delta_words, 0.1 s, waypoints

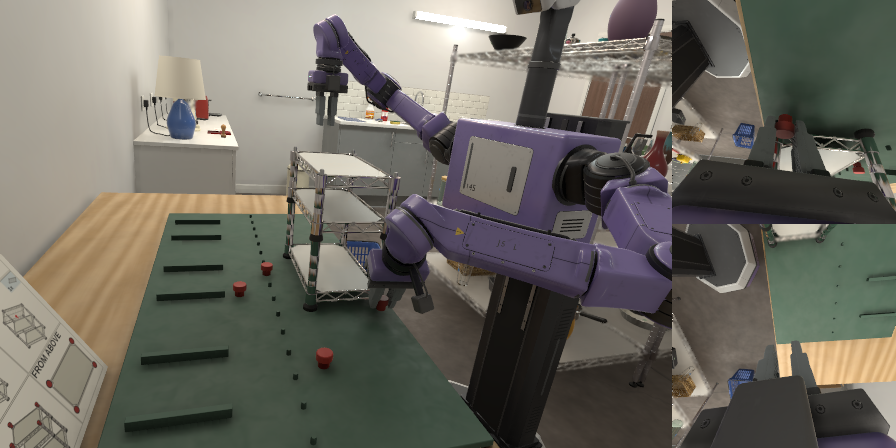R -20 84 1109, 2 100 1, -93 2 -38, 21. L 121 361 669, -8 87 49, -99 0 -15, 24. Base. Camera 407, 3 32 95, 100 -10 0

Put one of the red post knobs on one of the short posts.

R left 1 away 1 tipaway 0 L right 19 up 53 tipaway 0 close 24 B500500500
